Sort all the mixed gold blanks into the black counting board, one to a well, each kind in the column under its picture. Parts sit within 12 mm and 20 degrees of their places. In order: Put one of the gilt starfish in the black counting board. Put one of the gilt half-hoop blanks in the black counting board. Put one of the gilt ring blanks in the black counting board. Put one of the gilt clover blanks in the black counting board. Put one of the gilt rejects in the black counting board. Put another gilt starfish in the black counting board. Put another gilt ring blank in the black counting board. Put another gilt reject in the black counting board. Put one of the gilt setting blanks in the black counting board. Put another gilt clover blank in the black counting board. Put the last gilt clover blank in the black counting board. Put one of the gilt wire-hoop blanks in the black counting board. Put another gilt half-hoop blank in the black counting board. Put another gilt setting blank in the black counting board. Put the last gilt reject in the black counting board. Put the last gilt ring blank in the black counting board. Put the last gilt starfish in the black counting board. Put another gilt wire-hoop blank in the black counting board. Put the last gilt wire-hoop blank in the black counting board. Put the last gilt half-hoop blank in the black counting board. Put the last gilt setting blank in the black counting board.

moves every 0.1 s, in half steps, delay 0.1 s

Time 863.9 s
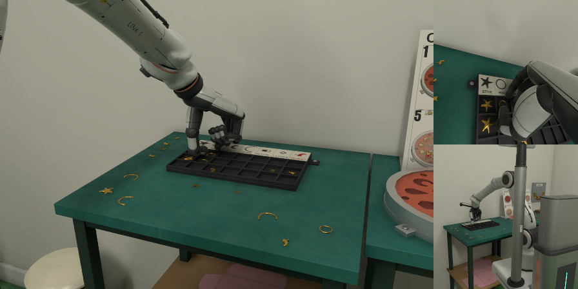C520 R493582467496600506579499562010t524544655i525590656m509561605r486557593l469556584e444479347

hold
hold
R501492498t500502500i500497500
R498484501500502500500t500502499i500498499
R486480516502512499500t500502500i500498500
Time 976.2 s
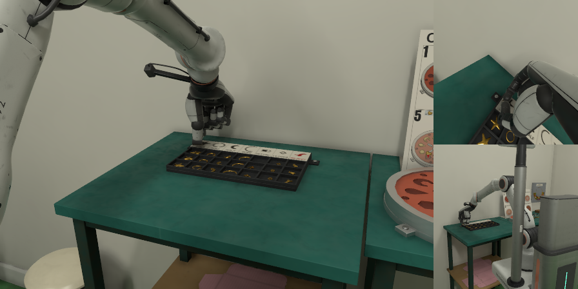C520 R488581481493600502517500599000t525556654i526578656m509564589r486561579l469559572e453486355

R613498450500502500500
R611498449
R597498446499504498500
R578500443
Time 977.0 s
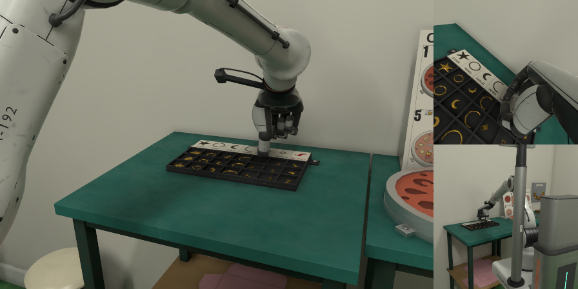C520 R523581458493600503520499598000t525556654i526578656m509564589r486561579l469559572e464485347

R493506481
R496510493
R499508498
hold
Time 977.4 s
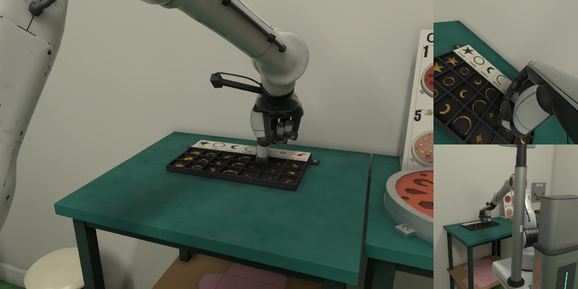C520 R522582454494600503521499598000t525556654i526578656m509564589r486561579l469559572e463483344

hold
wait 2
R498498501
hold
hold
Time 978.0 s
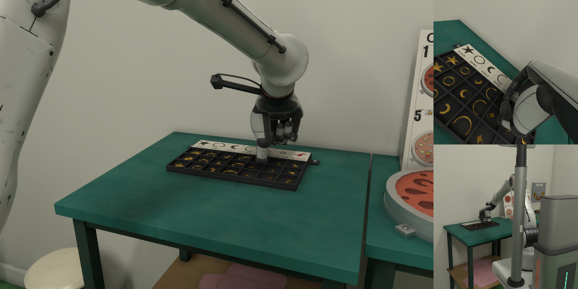C520 R522583454494600502521499598000t525556654i526578656m509564589r486561579l469559572e463483344

hold
R499496498t500502499i500498499
R498496501t501500500i500499500
R498494501t500499500i500501500
Rt500498500i500502500
Rt500497500i500503500
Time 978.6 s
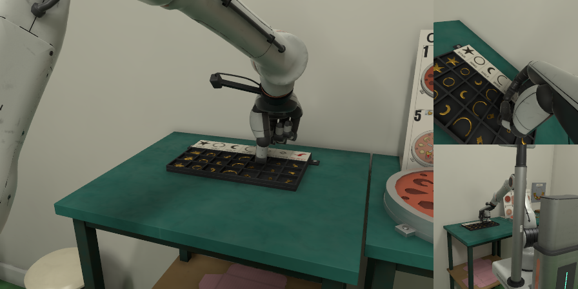C520 R522582454494600502521499598000t525556654i526578656m509564589r486561579l469559572e463483345

Rt500495500i500505500m500499505r500498503l501498503
Ri499504500m500498510r500496505l500499505
Rm500497511r500497509l501497508
R499496498t499497500i499502500m499499510r500499506
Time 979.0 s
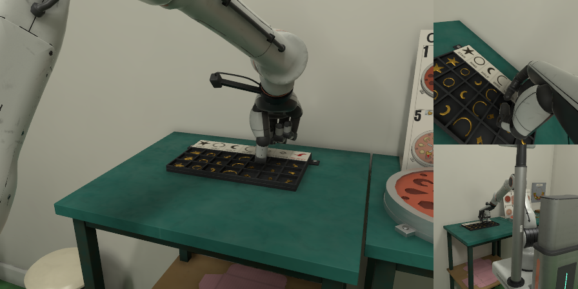C520 R522582454494600502521499598001t525550654i526583656m509562596r486558584l469558576e462483344

R499486498t499492500i499507500m499500503r500500504l500500504
R498468494t499487502i498512500m500500503r500500503l500500502
R490422476t499486501i498514500m500500503r500500503l500500502
R478388454i499509500r500500503l501499503
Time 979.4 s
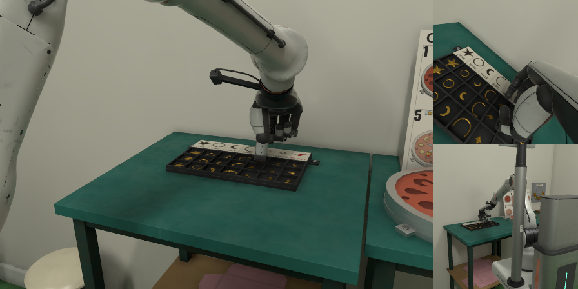C520 R522578454494600502521499598015t524540655i524593656m509561603r486558590l469556582e460480341

R463408431t500495499m500501502r500500503
R456460416
R451486407
R451486405
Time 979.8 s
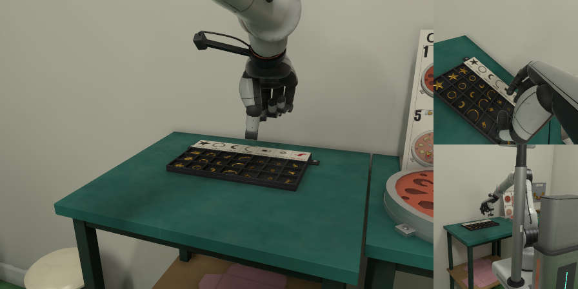C520 R514562439495600504521498598026t524533655i524600656m509562606r486557593l470556584e447472326

R450486403497498503500
R451486407
R455488415
R459488422
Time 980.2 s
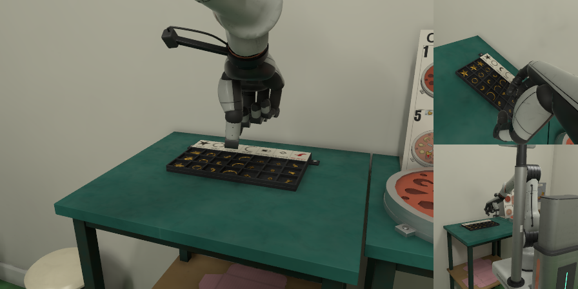C520 R504559421494600504521497598026t524533654i524600656m509562606r486557593l470556584e437470313

R467486438
R479488458
R488494478
hold
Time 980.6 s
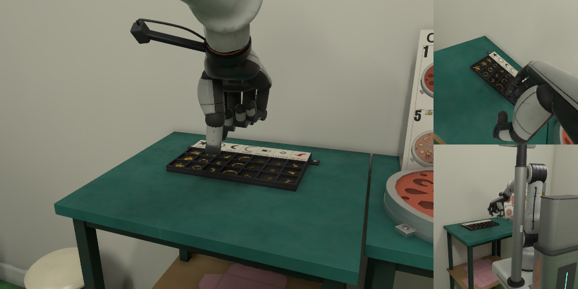C520 R497556408494600504521498598026t524533655i524600656m509562606r486557593l470556584e426470303

hold
hold
hold
hold
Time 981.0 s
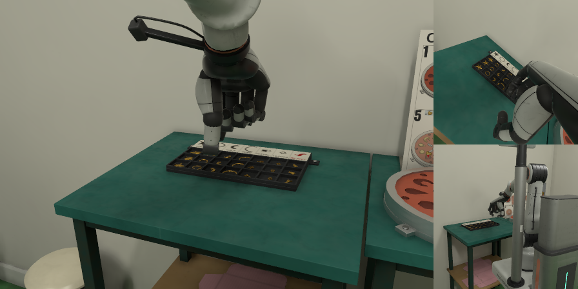C520 R497556407493600502520499598026t524533655i524600656m509562606r486557593l470556584e426470303

R501500498
hold
hold
hold
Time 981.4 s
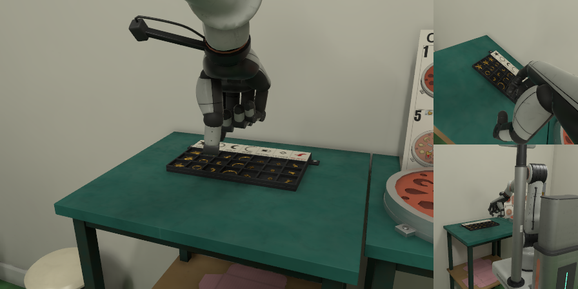C520 R497556407493600502520499598026t524533655i524600656m509562606r486557593l470556584e426470303

hold
hold
hold
hold
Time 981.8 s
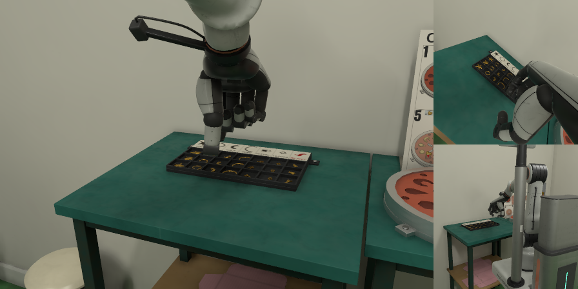C520 R497556407493600502520499598026t524533655i524600656m509562606r486557593l470556584e426470303

hold
hold
hold
hold
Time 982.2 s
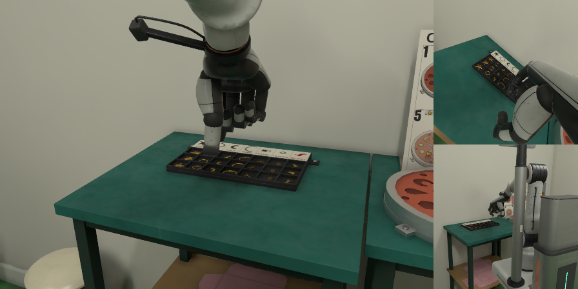C520 R497556407493600502520499598026t524533655i524600656m509562606r486557593l470556584e426470303

done
